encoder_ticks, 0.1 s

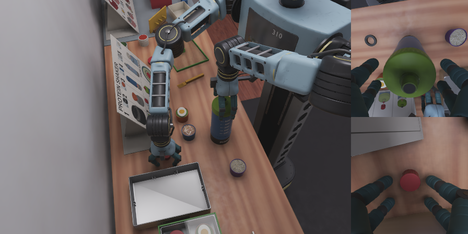R joints 79 3 -103 57 -93 73 88, 543 -11 18, 0 0 -100, -84 54 0, 46, tips 19 -31 131, 19 31 131, -19 31 131, -19 -31 131. L joints 126 23 -110 128 -67 67 157, 311 16 206, 0 0 -100, 47 88 0, 87, tips 19 52 131, 19 -52 131, -19 -52 131, -19 52 131. Torso joints 758. Base. Camera 694 421 877, -26 -54 -80, -85 53 -8
2952,2083,880,2697,990,2879,3051,46,19,-31,131,19,31,131,-19,31,131,-19,-31,131,3479,2305,795,3505,1290,2806,3831,87,19,52,131,19,-52,131,-19,-52,131,-19,52,131,758,0,0,2048

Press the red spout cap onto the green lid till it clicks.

2952,2083,880,2697,990,2879,3051,46,19,-31,131,19,32,131,-19,31,131,-19,-31,131,3479,2304,795,3505,1290,2806,3831,70,19,40,131,19,-40,131,-19,-40,131,-19,40,131,758,0,0,2048
